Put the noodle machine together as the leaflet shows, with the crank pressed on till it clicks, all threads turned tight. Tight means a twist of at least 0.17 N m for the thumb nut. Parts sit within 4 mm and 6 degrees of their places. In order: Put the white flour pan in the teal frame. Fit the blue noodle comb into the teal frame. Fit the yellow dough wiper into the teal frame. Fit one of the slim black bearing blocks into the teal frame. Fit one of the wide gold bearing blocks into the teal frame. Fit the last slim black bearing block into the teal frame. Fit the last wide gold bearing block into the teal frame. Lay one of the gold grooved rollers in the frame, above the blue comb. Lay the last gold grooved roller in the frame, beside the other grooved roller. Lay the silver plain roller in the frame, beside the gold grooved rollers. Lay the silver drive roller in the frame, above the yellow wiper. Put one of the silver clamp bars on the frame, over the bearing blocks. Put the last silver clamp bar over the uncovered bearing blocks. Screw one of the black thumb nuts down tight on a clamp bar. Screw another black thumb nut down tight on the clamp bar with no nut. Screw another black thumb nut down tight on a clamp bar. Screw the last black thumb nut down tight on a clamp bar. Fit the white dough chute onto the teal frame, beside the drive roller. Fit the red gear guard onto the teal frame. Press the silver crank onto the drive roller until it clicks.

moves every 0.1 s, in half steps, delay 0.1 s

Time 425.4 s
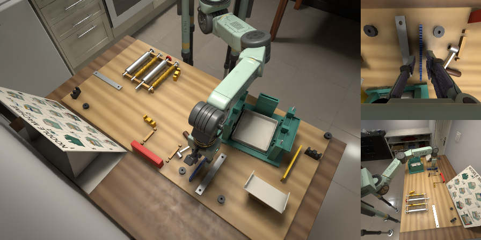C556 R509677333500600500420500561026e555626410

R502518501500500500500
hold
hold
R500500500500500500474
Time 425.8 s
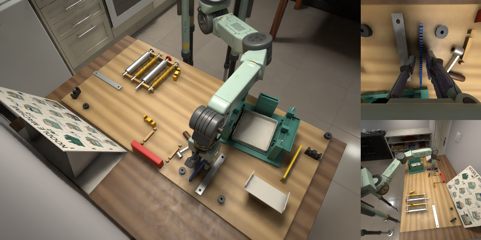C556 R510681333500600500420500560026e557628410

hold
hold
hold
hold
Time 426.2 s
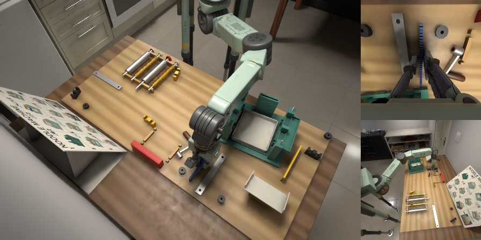C556 R510681333500600500420500560011e557628410

hold
hold
hold
hold
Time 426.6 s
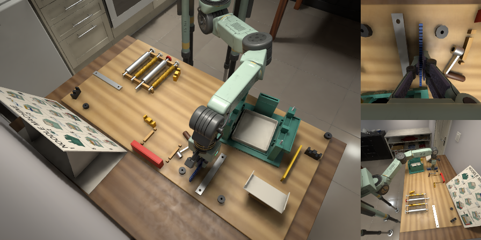C556 R510681333500600500420500560005e557628410

hold
R502476501500498500500
R505450504500494500500
R514424509500484500500
R524406512500472500500
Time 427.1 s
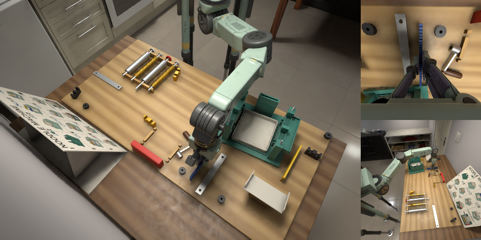C556 R510676333500600500419500559005e556626411

R533394514500466500500
R537392517500462500500
R542400521500452500500
R549418525501444498500
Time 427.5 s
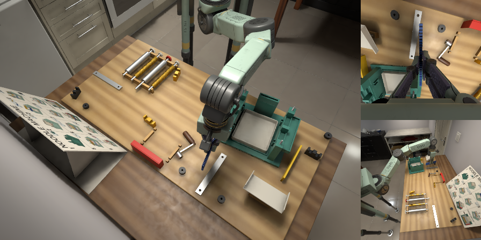C556 R517654336500600499407500537005e556615415

R561454529503434500500
R569486533502424501500
R575502535500416500500
R576502536500414500500e566492543
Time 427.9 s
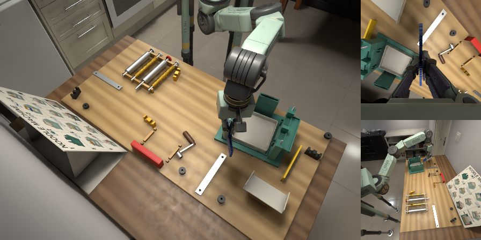C556 R529642342500600500401500489005e564608422

R575500538502414501500e566508536
R573502536502418501500e559510535
R569510533501424498500
R560520528500434500500e546508535
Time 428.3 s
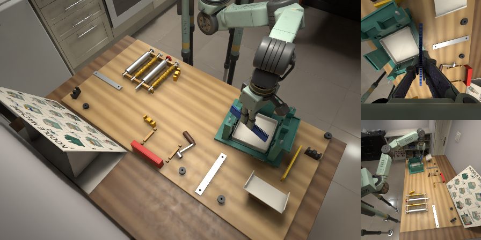C556 R546643350500600499427499432005e578608431

R535540518502460501500e541530516
R513560506502484501500e532538502
R501554498
R498536499
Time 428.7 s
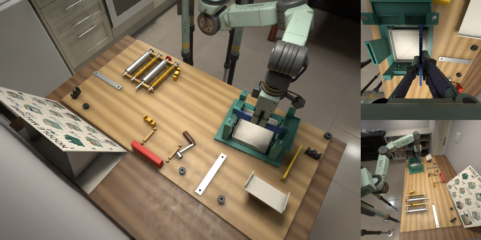C556 R554651354499600500452500412005e587613436

R500518500
R500506500
hold
hold
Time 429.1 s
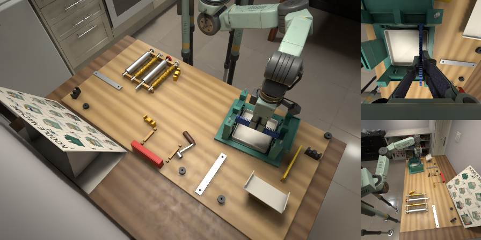C556 R554656354500600500452500412005e588615436

hold
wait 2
R502512501
R502522501
R500518500
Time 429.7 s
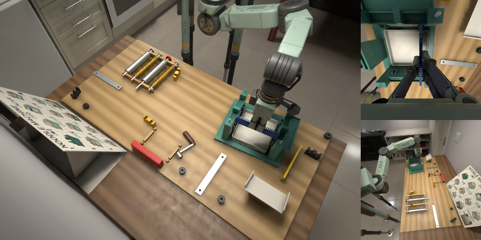C556 R554658355500600500452500412005e588615436

hold
hold
hold
R500518500
R500534500
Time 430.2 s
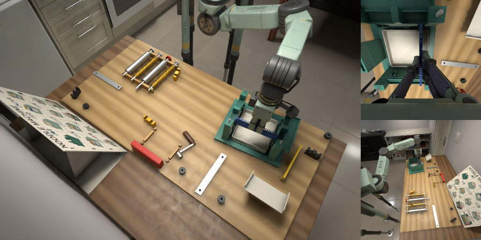C556 R554659354500600500452500412005e589616436

R501538498
R501526498
R500514500
hold
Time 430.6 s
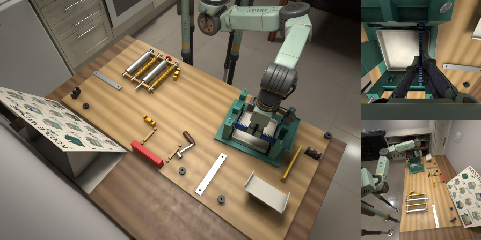C556 R554665354500600500452500412005e591619436

hold
R500502500500500500510
hold
hold
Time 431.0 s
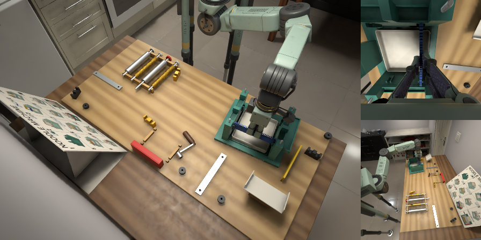C556 R554666354500600500452499412008e591619436

hold
hold
hold
R500476500
R504448498500494500500
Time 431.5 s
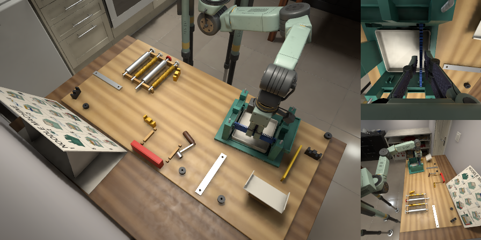C556 R554666354500600500452500412016e591619436

R522424492500476500503
R541416482500454500500
R558430473500434500500
R571456470501420498500
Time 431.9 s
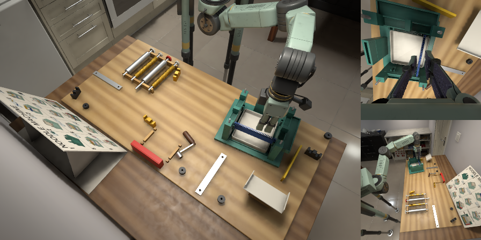C556 R560650352499600500475499403019e587613436

R575482468500414500500
R577496465498412499500
R577506465498412499500
R573518467500416500500
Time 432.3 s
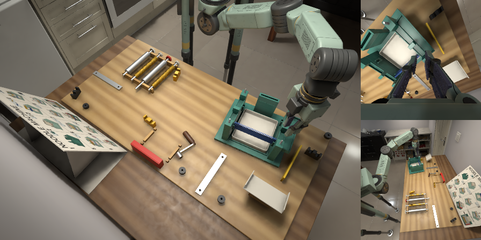C556 R574646345499600500530500405019e581611432

R565552471500426500500
R552586478500442497500
R531590487500466497500
R515578494498486499500
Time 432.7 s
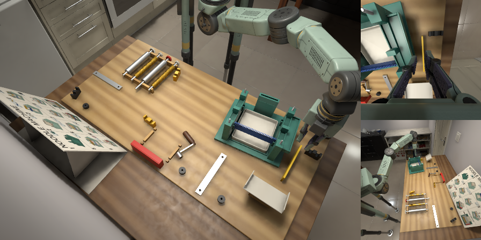C556 R589659339500600500578500437019e579617427

R504558498498496499500
R500538500
R498520499
hold
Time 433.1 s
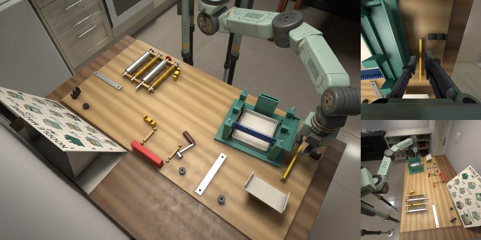C556 R590669339500600500580500440019e584622428

hold
hold
hold
R500526500508500512500
R500552500516500521500
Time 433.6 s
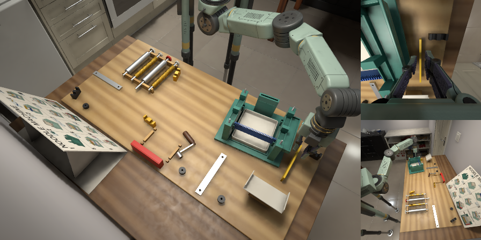C556 R590670339500600500580499440019e585622428

R498556499513500516500
R498538499
R500516503
R500506500
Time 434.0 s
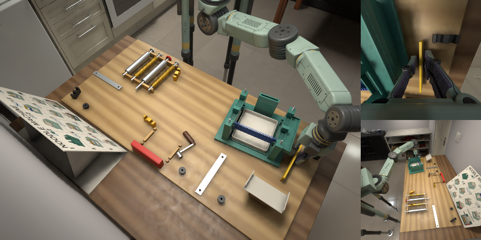C556 R590681339490599507579513440019e582630423

hold
R500500500500500500481
hold
hold
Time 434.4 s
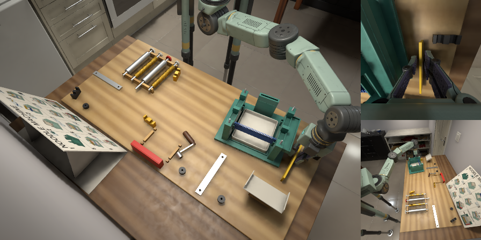C556 R590681339490599507579512440015e582631423

hold
hold
hold
hold
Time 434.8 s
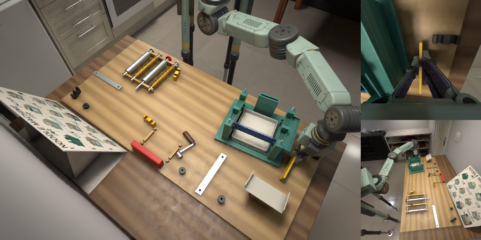C556 R590681339490599507579512440005e582630423

hold
R500486500497500497500
R500470500495500493500
R499452502490500487500
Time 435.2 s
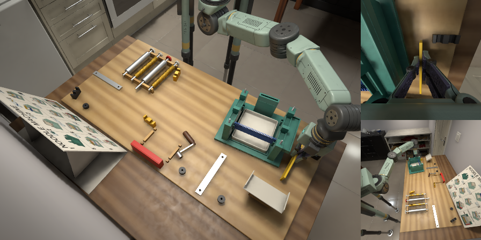C556 R590680339491599507579511440005e582630423

R499440502489500486500
R499428504492504491500
R495420506497508497500
R491404514500518500500
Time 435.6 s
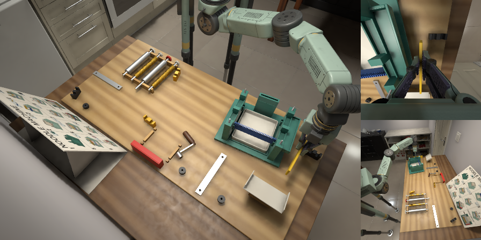C556 R590665339500600500579500438005e584621428

R485394524501530498500
R477412541501550498500
R469438554500570500500
R465468565502580501500
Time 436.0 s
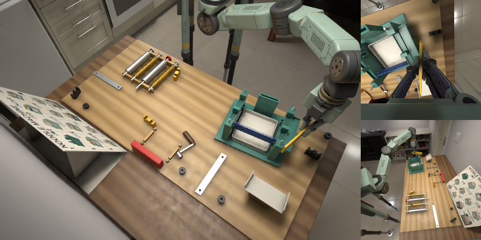C556 R586647344501600499562499422005e581612431

R463490568502584501500
R461502567502586501500
R461504567502586501500
R464510566502584501500e542514544
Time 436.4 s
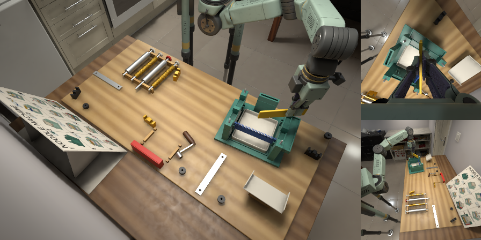C556 R578642360501600499498499400005e590607445

R466522560502576501500
R478544539503550503500
R489560520503526503500
R498558506
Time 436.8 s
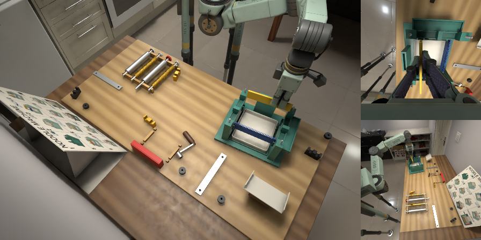C556 R572647370500600499455499410005e598611453

R499542502500502500500
R500520500
R500506500
hold
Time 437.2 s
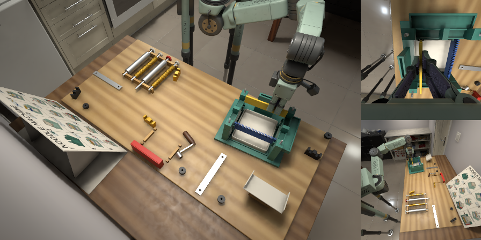C556 R572656371500600500452500412005e601615454

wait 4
R500512500
R500520500
R500516500
hold
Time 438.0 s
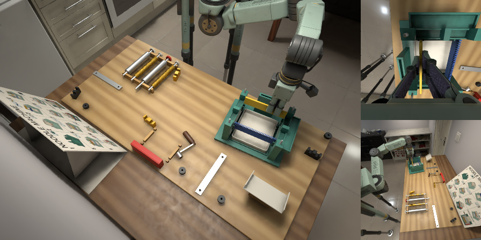C556 R571658371500600500452500412005e601616454

hold
hold
R501518498
R501534498
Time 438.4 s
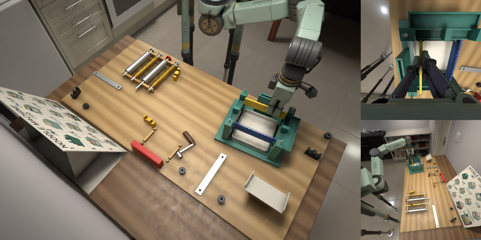C556 R571659371500600500452500412005e602616454

R500536500
R499528502
R500514500
hold
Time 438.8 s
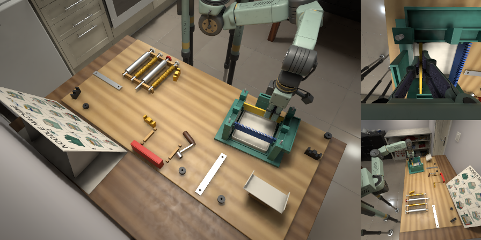C556 R571666371500600500452500412005e603619455

R500502500
hold
R500502500500498500510
hold
hold
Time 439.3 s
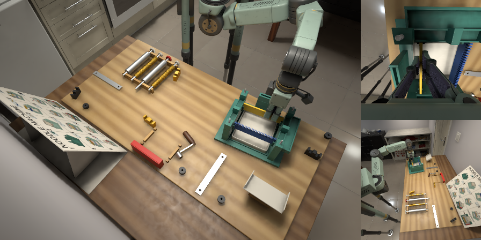C556 R572666371500600500453500412007e603619455

hold
hold
hold
R500474500
R500446500
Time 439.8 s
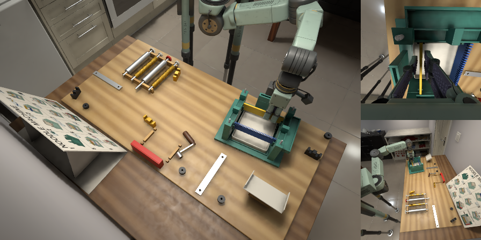C556 R572667371500600500453500412016e603619455

R501422498500502500500
R509412492500502500516
R533430472500504500500
R556458450500508500500
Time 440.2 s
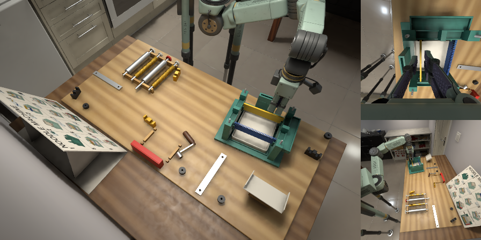C556 R572654371500600500452500412016e600613454

R573484436500510500500
R577502434500510500500
R573528438500508497500
R567556443500508497500
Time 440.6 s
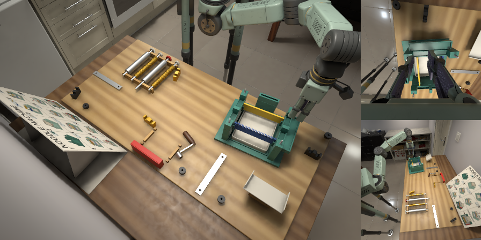C556 R585646360499600500447499415032e594613443

R560574448498508499500
R556580453498506499500
R548574459500506497500
R540564463500506497500
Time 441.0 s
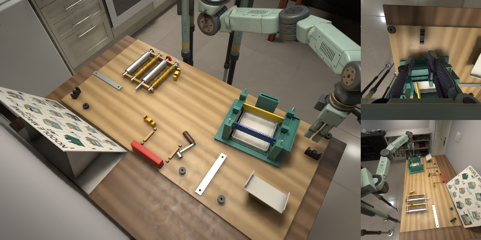C556 R598657348499600500442500418032e590622433

R529550474
R517536485497502497500
R508520494
hold
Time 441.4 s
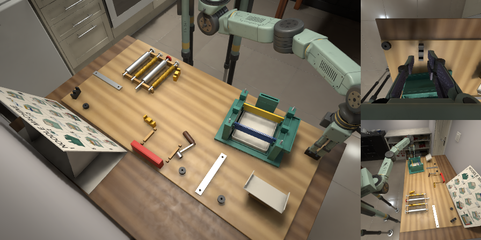C556 R606670341500600500440500420032e586628427

R500500500500500500500
R500500500
hold
hold
hold
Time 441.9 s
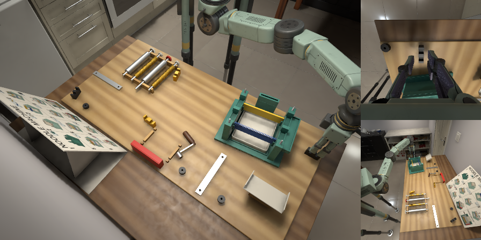C556 R607671341500600500439500420032e587629427

R498526499
R497550500
R497550500
R500532500
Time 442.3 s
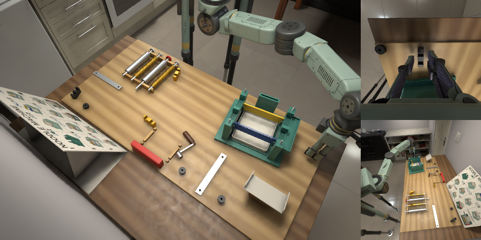C556 R606676341500600500439500420032e589631428

R500514500
hold
R500502500
R500500500500500500468
hold
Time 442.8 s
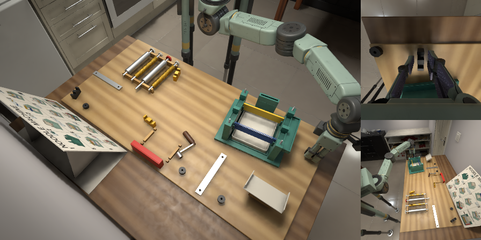C556 R606681341500600500439500420032e590633429

hold
hold
hold
hold
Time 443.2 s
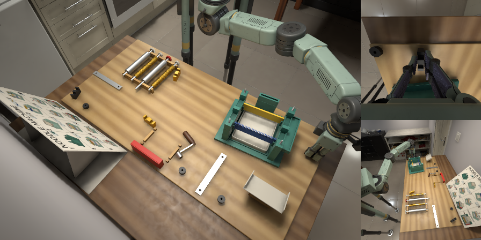C556 R606681341500600500439500420015e590633429

hold
hold
hold
hold
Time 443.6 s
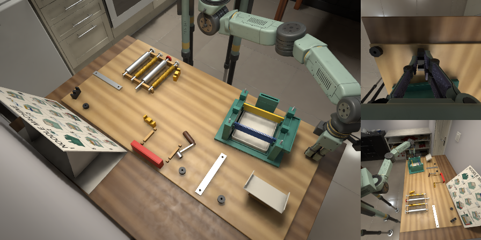C556 R606681341500600500439500420014e590633429

R494476501500506500500
R487448503500518500500
R469422506500540500500
R451406509500560500500
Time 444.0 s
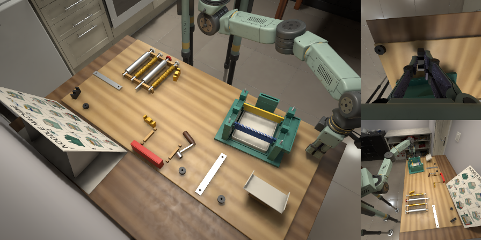C556 R604673342500600500432500427014e589630429

R440396510500574500500
R436394512500580500500
R433404513501584498500
R432420511503586500500
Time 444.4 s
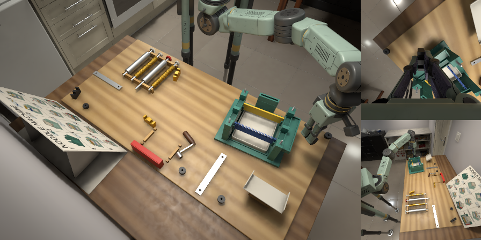C556 R591651344500600499403500475014e585620430

R434454511502586501500
R437486511502582501500
R451514509500562500500
R468530508500540500500
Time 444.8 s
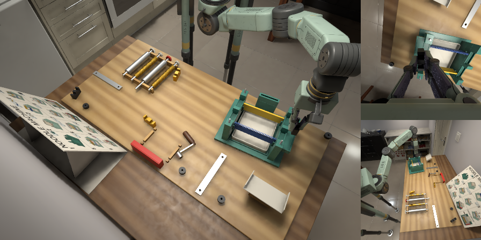C556 R577643346501600500407501536014e582615430

R485538503502522501500
R496536499
R501520498
R502506501
